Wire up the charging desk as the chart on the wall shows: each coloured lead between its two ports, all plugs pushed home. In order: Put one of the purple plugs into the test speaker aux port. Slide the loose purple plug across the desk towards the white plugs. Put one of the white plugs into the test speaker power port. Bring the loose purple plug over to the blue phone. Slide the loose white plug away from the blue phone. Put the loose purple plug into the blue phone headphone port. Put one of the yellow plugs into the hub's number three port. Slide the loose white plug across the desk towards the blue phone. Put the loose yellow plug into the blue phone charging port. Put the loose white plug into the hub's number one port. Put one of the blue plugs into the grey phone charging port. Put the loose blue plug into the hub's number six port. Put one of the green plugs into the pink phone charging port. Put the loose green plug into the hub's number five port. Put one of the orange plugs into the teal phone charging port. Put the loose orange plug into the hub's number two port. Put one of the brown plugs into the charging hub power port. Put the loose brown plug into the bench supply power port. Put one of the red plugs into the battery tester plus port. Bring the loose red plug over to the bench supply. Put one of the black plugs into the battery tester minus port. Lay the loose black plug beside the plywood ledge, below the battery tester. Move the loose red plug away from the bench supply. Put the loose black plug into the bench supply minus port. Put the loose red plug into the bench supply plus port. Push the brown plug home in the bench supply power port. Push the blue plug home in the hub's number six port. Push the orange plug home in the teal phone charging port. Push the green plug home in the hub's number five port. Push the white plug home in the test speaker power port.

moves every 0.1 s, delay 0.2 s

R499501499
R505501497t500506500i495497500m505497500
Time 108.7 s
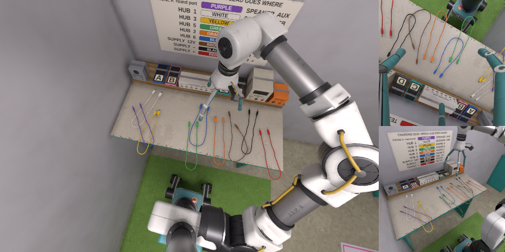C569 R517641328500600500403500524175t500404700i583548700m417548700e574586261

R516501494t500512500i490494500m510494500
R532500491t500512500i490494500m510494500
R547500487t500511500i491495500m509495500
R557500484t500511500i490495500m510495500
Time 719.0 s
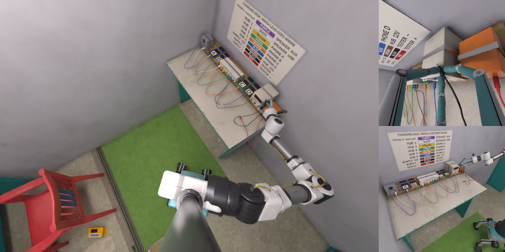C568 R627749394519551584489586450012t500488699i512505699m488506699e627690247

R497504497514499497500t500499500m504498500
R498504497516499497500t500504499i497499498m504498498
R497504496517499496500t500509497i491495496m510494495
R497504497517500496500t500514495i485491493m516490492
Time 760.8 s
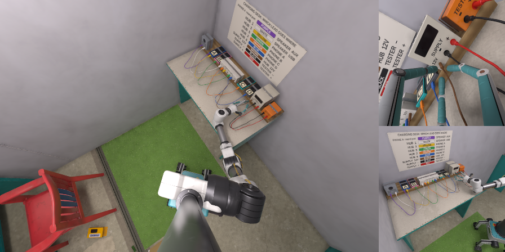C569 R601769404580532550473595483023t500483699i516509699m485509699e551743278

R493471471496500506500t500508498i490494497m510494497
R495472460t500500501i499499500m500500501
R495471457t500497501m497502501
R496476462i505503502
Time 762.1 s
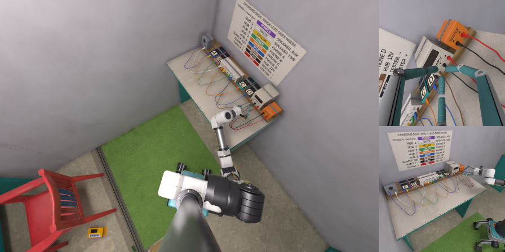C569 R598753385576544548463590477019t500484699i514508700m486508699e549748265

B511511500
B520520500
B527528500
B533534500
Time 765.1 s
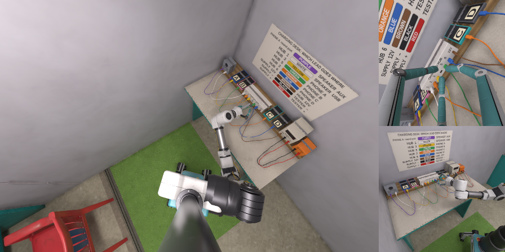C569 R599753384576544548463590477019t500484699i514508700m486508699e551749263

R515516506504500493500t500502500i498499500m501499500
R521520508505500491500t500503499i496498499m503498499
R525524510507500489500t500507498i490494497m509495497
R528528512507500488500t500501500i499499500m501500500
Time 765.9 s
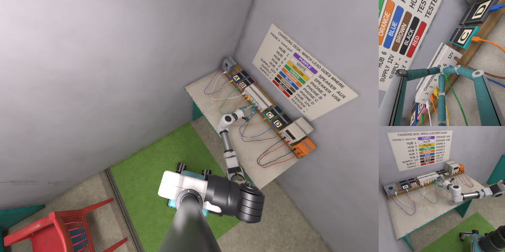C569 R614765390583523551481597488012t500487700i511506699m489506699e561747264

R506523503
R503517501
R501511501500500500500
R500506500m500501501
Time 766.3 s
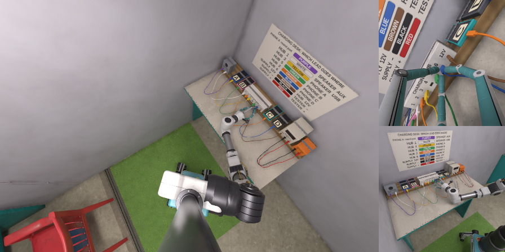C569 R617773392583520552483598490013t500487700i512506699m489506699e562746266

hold
Rm500502501
Rm500503500
hold
R499501500t500506500i496498500m505498500
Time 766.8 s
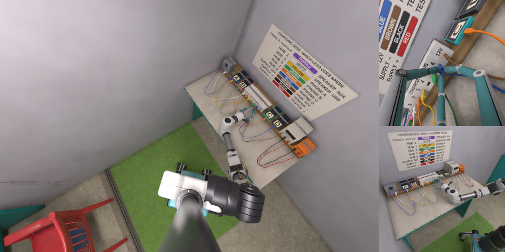C569 R617774392583520552483598490013t500487700i512506699m489506700e562746267

R500502501
R500502501t500506500i496498500
Rt500506500i495498500m505497500
Rt500506500i495498500m505497500
Rt500506500i495497500m505497500
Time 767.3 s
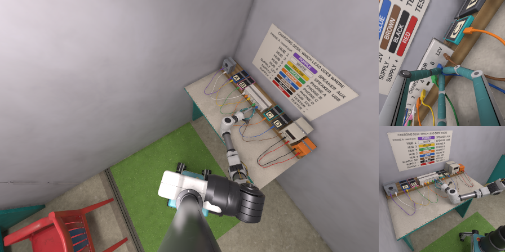C569 R617775393583520552483598489002t500494700i507504700m494504700e562746267

Rt500507499i494496499m507496499
Ri493496499
Rt500507497i493496497m507495497
Rt500514494i485491493m516490492
Rt500520491i477487489m523486488
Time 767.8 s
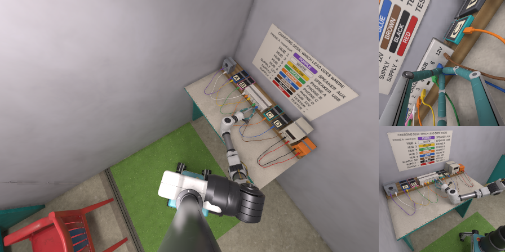C569 R617775393583520552483598490000t500495701i507504701m494503701e562746267

R502500500t500523491i475485488m526485487
R503499501t500522491
R504499501i475486488
R505498502
hold
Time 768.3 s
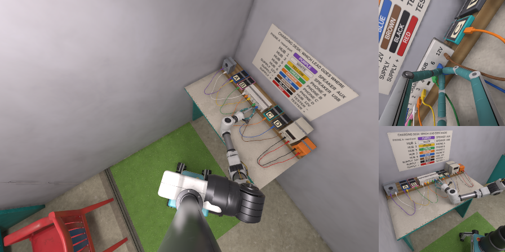C569 R618774393583520552483598489000t500496701i506504701m495503701e563745267

hold
R505500501
hold
hold
R506500501
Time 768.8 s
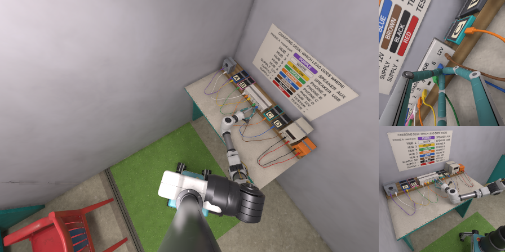C569 R618774393583520552483598489000t500496701i506504701m495503701e563745267

R508500502500500499500
R509499503
R510499503
hold
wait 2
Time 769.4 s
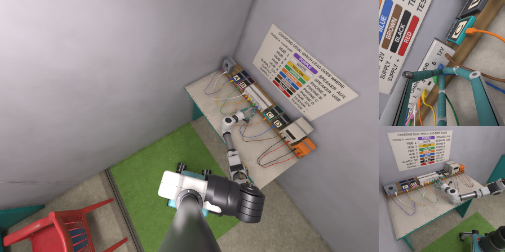C569 R619774393583520552484598489000t500497700i506504700m495504701e565745268

R505500500t500517492i478487489m522487489
R501500498t500504496i491494494m509494494
R500500497t500489499i506503498m494503498
R499500497t500484500i511506500m488507500
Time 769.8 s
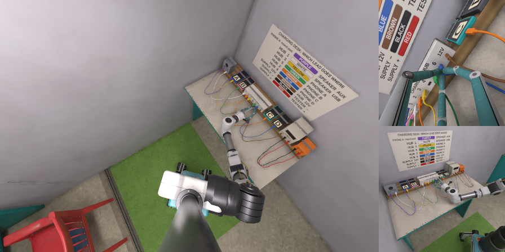C569 R619774393583520552483598489000t500496700i506504700m494503700e564746267

R497499497t500484501i512508501m487508501
R493499496500500500500t500493500i510506501m489507501
R486498495t500499500i507504500m493505500
R481496492499500502500i504502500
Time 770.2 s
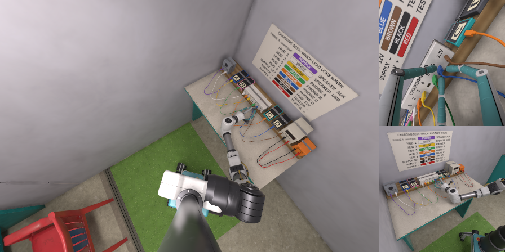C569 R617774392583520552483598489028t500479700i518511699m483510699e562746266

R480489491496500506500t500501500i499499500
R483481491493501512500i496498500m501500500
R487474493491501515500m503498500
R490474493490500516500t500503500i499499500m502499500
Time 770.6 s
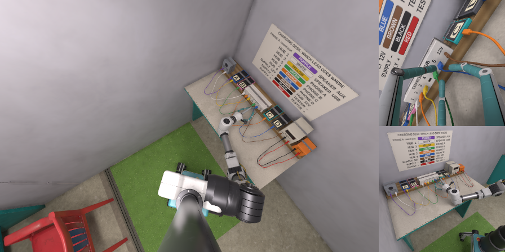C569 R612771389582527551477596486032t500480699i519511699m479513699e559748263

R498483490t500505500i496497500m505496500
R507493486498500503500t500505500m504497500
R516503481502500496500t500504500i496498500m504497500
R523506476505500492500i497498500m504498500
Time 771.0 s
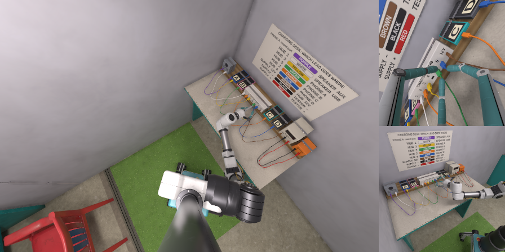C569 R610766386577542548465591478021t500485699i515508699m484509699e556748262

R530508469506500490500t500502499i497498499m503498499
R534509465507500489500t500508498i491495497m509495497
R536511464507500489500t500501500i499500500m501500500
R533515468506500491500t500504499i495497499m506497499
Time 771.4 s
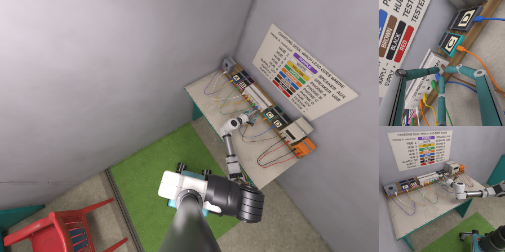C569 R620767377581531550474595483010t500489698i510505698m489506698e563749251

R526520477504500494500t500495501i504502502m497502502
R518524487t500496501
R510523496
R504520499
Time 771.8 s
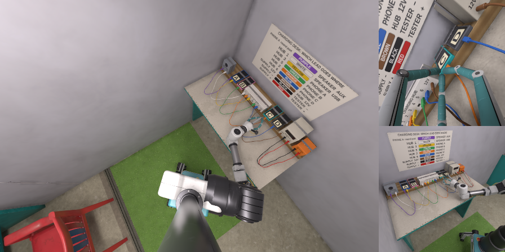C569 R630772369583522552481598489011t500488699i510506699m490506699e570749243

R501513501
hold
R499502500
hold
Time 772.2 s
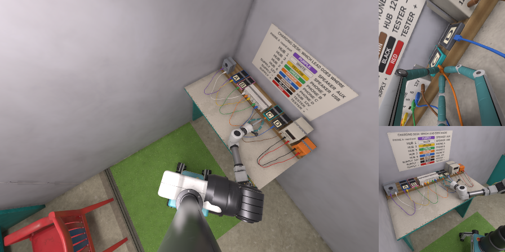C569 R631778369583521552482598489013t500487699i511506699m489507699e570748243

hold
R499499500t500505500i496498500m504497500
R500498501
Rt500505500i496498500m504497500
Rt500505500i496497500m505498500
Rt500505500i496497500m505498500
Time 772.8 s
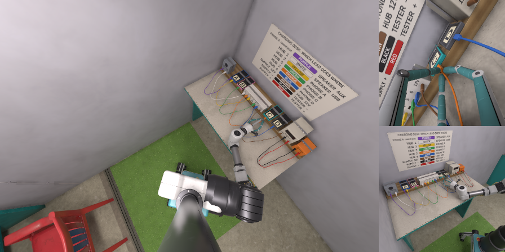C569 R631777370583522552482598489005t500491699i508505699m492504699e570748244

Rt500505500i495497500m505498500
Rt500506499i494496499m506497499
Rt500507499i493496499m507496499
Rt500507499i497498499
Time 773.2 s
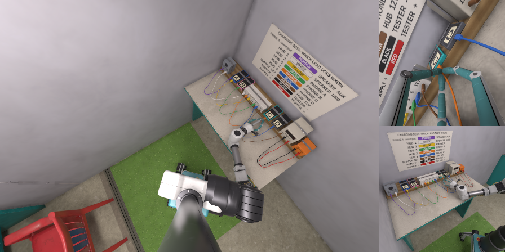C569 R631777370583522552482598489001t500495701i507504701m494504701e570748244

Rt500509496i489493495m511494495
Rt500516493i480488491m519488491
R502500501t500521491i474484487m526484487
R502499501
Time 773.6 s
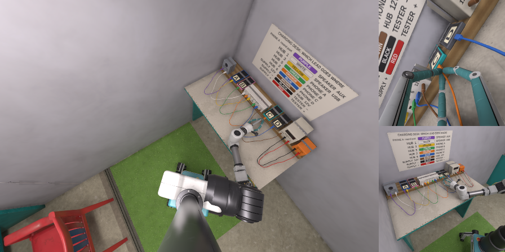C569 R631777370583522552482598489000t500495700i507504701m494503701e570748244

R503499501t500517493i478488490m521488490
R503499501t500511496i485491494m514492494
Rt500510497i487492495
hold
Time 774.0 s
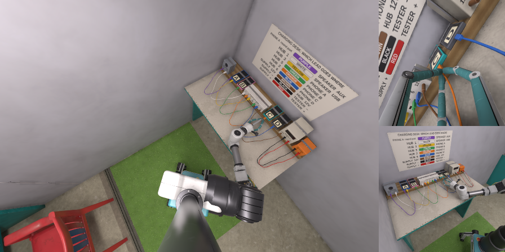C569 R632777370583522552482598489000t500497700i506504701m494503701e571748244

Rt500510496i486491494
Ri486491494m514492494
R503500501i485491494m515491494
Rt500512495i484490493m516491493
R505499502t500510496i486491494m514492494
R506499502
R508499503
R508499503t500511496i485491494m515491494
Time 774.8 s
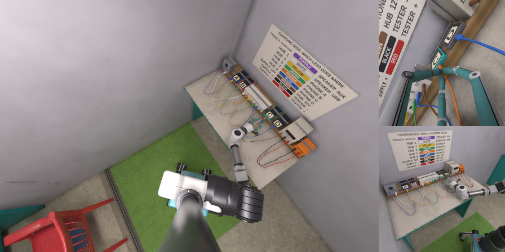C569 R632777370583522552481598488000t500497700i506504701m494504701e571748244

Rt500512496i484490493m516490493
Rt500513495i482489492m518489492
Ri481488492m519488492
Rt500515494i480487491m520487491
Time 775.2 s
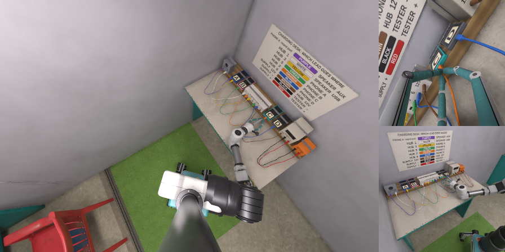C569 R633777371583522552481598488000t500497700i506505701m494504701e572748245

Rt500516494i478486490m522487490
Rt500517493i477485489m523486489
R508499503t500518492i476485488m524485488
R509499503t500519492i474484488m526484488
R510499503
R511499504t500513495i481488492m519488492
Rt500509497i487491495m514491495
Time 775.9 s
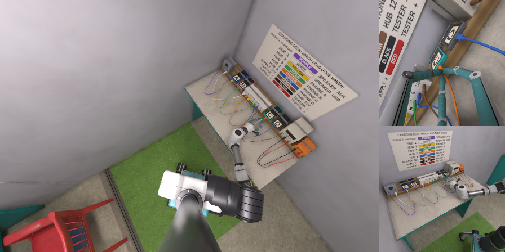C569 R633777371583522552481597488000t500498700i506505701m494504701e573748245

hold
R511499504
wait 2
R506499500t500507497i488491495m512492495
R501499497t500499498i495496497m504496497
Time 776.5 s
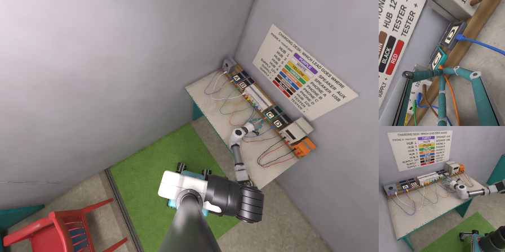C569 R634776371582522552481597488000t500498700i506505700m494505701e573748245

R500499497t500489500i505501499m495502499
R499499497t500486500i509504499m491505499
R497499497t500487501i510505500m490506500
R493499496t500495500i505503500
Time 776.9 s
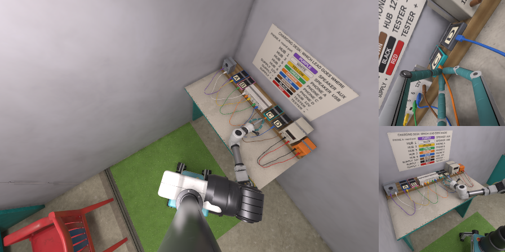C569 R633776370583522552481598488006t500490699i508505699m492504699e572748243

R487499494m498501500
R481497492499500501500m501500500
R479491490496500505500
R480483491493501511500
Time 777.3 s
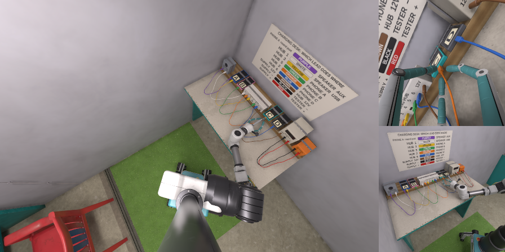C569 R630776368583522552481598489023t500482700i515509699m484509699e569749242

R484475492491501514500
R486471492490500516500t500502500i499499500m501499500
R480467489t500505498i495497498m505497498
R473463484496500506500t500501500i499499500m501499500
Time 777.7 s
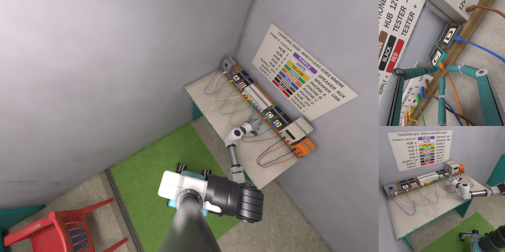C569 R624771365580535549470594481022t500482699i515509699m485509699e565750240

R466461479t500504499i495497499m505497499
R464459478t500498501i502501501m498501501
R469464481m498501501
R476473485
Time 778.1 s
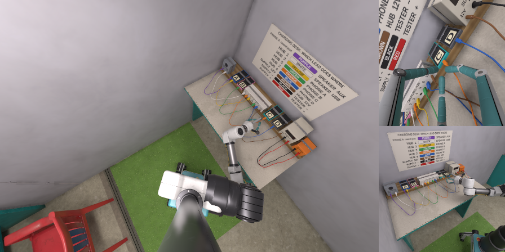C569 R615759360576544548463590476013t500486699i511506699m489506698e561751238

R485484491500500500500
hold
hold
hold
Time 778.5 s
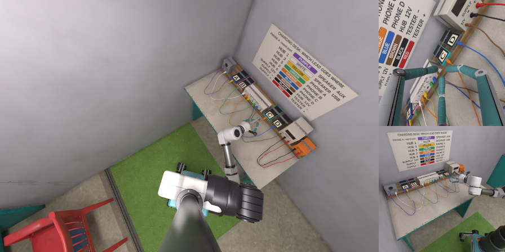C569 R608751356576544548463590476019t500484699i514508699m486508699e558752238

R499503506501500499500t500502500i498499500m502499500
R500506514502500497500t500502499i497498499m504498499
R500510523503500495500t500508498i490495497m510494497
R501513530504500494500t500501500i499500500m501499500
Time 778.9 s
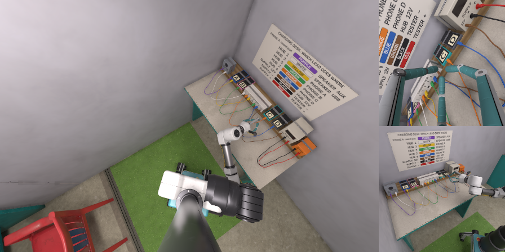C569 R608751356576544548463590477017t500485699i513507699m487508699e558752239

R501516537504500493500t500505499i494497498m506496498
R502518544505500492500t500497502i504502502m495503502
R502520549506500492500t500498501
R502522552506500491500
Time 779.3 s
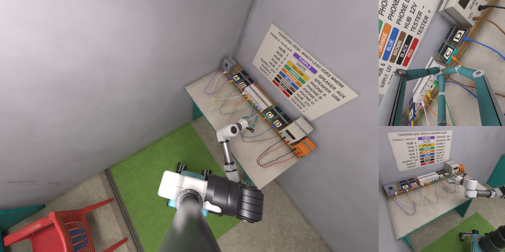C569 R609754367579536549469593481004t500490698i507504697m494504698e559751247

R503523552506500491500
R503523552505499491500
R504523548504499494500
R504523541
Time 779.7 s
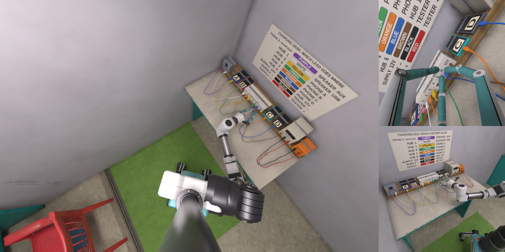C569 R610761384583524550480597487013t500487699i511506699m488507700e559748261

R504525529
R504526518
R504524508
R503519503
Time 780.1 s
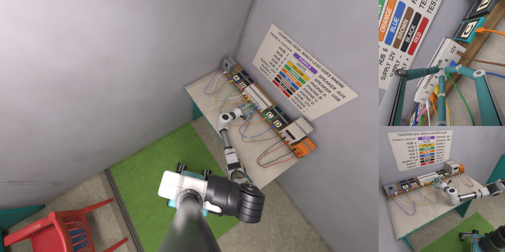C569 R612768397584519551484598490013t500487699i511506699m488507700e559744272

R501511501
R500506500
hold
hold
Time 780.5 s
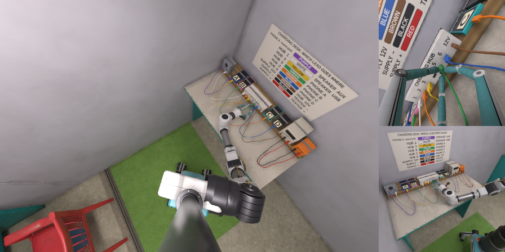C569 R613774399584519551483598490013t500487699i511506699m488507700e559743274

hold
Rt500502500i498499500m503498500
R500500500t500505500i496498500m504497500
R500500500500499500500m505497500
Rt500505500i496498500m505497500
Rt500505500i496498500m505498500
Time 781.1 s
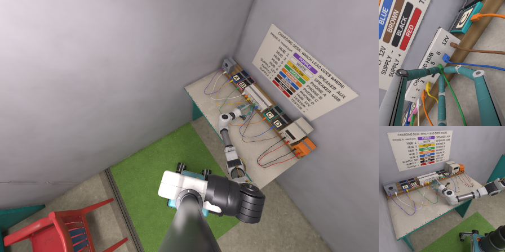C569 R613775399583520551483598490007t500490699i508505699m492505700e559743274

R499500499500500500500t500505500i500499500m500500499
Rt500505500m500500499
Rt500506499i501500499
Rt500506500
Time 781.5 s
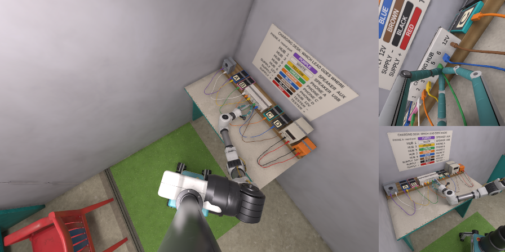C569 R613774399583520552483598490002t500495700i507505700m493504700e559743274

Rt500505498i494496498m505496498
R501501500t500510495i486491494m513492494
R502500502t500516492i479487490m521487490
R503498502t500518492i479487490m521487490
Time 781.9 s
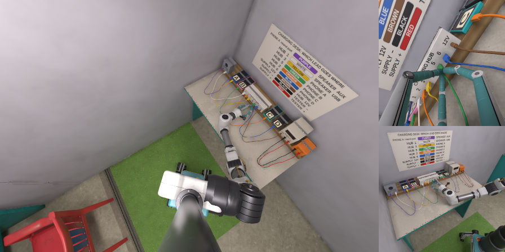C569 R613774399583520552483598490000t500497700i507504699m493505700e560743274

R504498503
R504498503
hold
hold
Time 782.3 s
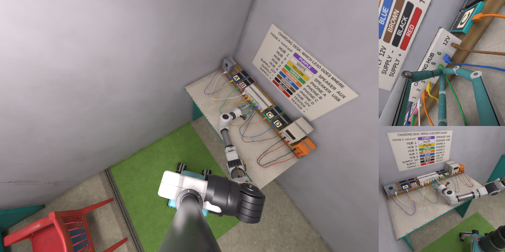C569 R614774400583520552483598489000t500498699i505504698m495505699e560743274

hold
R505499503
R506499503
R507499504
R508499504
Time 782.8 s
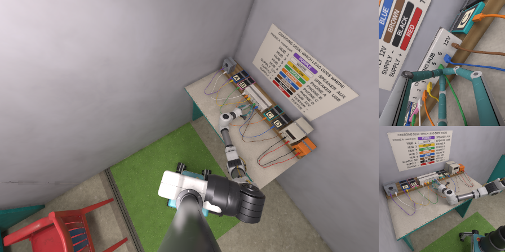C569 R615774400583520552483598489000t500498699i505504698m495505699e561743275

hold
hold
hold
R503500501t500512495i483489493m516489493
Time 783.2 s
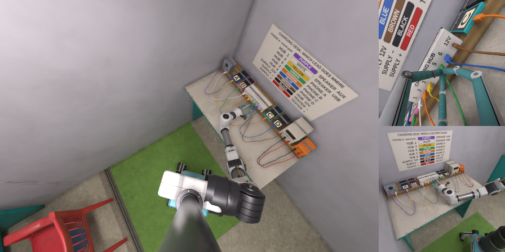C569 R615774400583520552483598489000t500498699i505504698m495505698e561743275

R500500499t500500498i496496497m504496497
R499500498t500486500i508504500m492503500
Rt500483501i511506501m488506501
R497499497i512508502m487507502
R493499497i507504501m493504501
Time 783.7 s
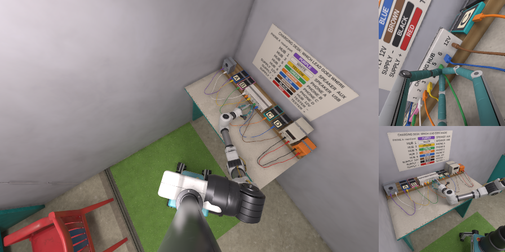C569 R614774399583520552483598489007t500489698i509505698m492505698e560743273

R487498494500500500500t500499500i502501500m498501500
R482496491499500502500
R480489489496500506500m501499500
R482482490493501512500
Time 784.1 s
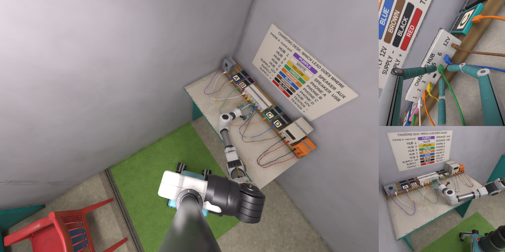C569 R612773398583520552483598489028t500480699i518510699m482510699e558744272

R486475492490501515500
R488472493490501516500t500502500i498499500m502499500
R485470489492500512500
R480469483t500507498i491495497m509495497
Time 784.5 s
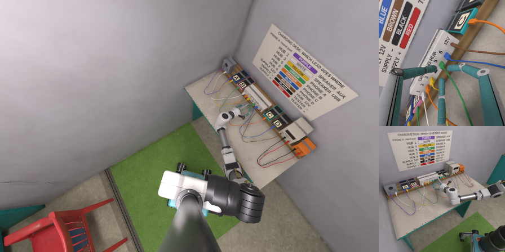C569 R606768395580535549470594482027t500480699i518510699m483510699e553746270

R476468478t500502500i498499500m502499500
R475468477t500505499i494497499m506497499
R478473480t500498501i503501502m497502502
R483479485i502501501e488503495
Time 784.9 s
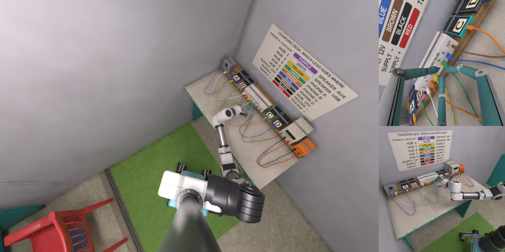C569 R600758389576544547462590476016t500485699i512507698m488507698e549748267

R490488490
hold
hold
hold
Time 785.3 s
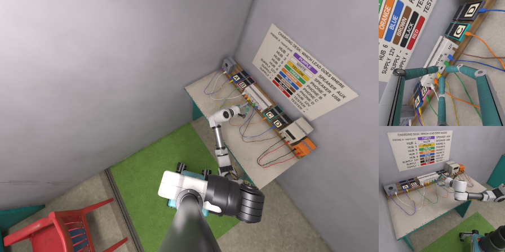C569 R595752385576544547462590476019t500484699i514508699m486508700e546749265

hold
B500501500
B504504500
B510511500
R497500501 B518519500
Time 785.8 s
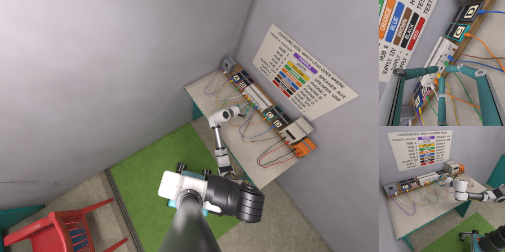C569 R595752385576544547462590477019t500484699i514508699m486508700e545749266

B525527499
B532534499
B538540499
B542544500
